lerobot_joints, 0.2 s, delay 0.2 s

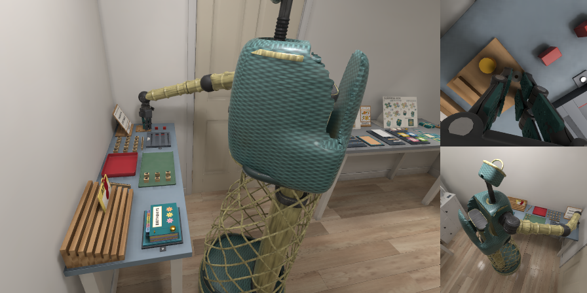R joints 68 36 94 50 -98 -72 -52, 929 -428 826, 0 0 -100, -91 41 0, 16. Torso joints 826. Base. Camera -16 912 1596, 23 -84 -50, -95 -30 8
{"j1.pos": 68.2, "j2.pos": 36.5, "j3.pos": 93.8, "j4.pos": 49.7, "j5.pos": -97.5, "j6.pos": -71.6, "j7.pos": -52.2, "grip.pos": 15, "t1.pos": 825.7, "forward.pos": 0.0, "left.pos": 0.0, "turn_left.pos": 0.0}

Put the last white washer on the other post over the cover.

{"j1.pos": 69.7, "j2.pos": 38.6, "j3.pos": 94.3, "j4.pos": 54.3, "j5.pos": -98.1, "j6.pos": -73.8, "j7.pos": -50.9, "grip.pos": 0, "t1.pos": 825.5, "forward.pos": 0.1, "left.pos": 0.0, "turn_left.pos": 0.0}
